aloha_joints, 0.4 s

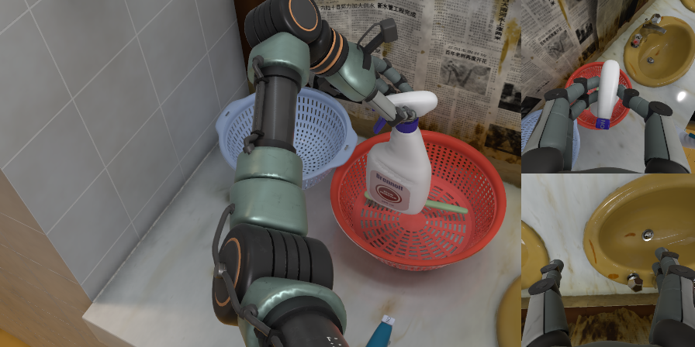R joints 27 0 88 0 -115 -90, 545 -237 213, 0 0 -100, 0 100 0, 126, tips 0 -75 146, 12 74 147, -12 74 147. L joints 42 43 58 72 -92 22, 630 467 350, 41 -53 -74, -79 -61 0, 18, tips 0 18 145, 12 -17 146, -12 -17 146. Torso joints 885. Camera 18 267 982, 51 39 -77, 49 -86 -11
[0.737, 0.755, 1.009, 1.264, -1.607, 0.382, 0.14, 0.000, 0.018, 0.145, 0.012, -0.017, 0.146, -0.012, -0.017, 0.146, 0.472, 0.001, 1.536, 0.000, -2.007, -1.571, 1.00, 0.000, -0.075, 0.146, 0.012, 0.074, 0.147, -0.012, 0.074, 0.147, 0.885]

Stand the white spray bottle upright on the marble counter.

[0.652, 0.845, 1.064, 1.376, -1.605, 0.374, 0.03, 0.000, -0.007, 0.132, 0.012, 0.002, 0.138, -0.012, 0.002, 0.138, 0.469, 0.000, 1.542, -0.001, -2.009, -1.571, 1.00, 0.000, -0.075, 0.146, 0.012, 0.074, 0.147, -0.012, 0.074, 0.147, 0.885]
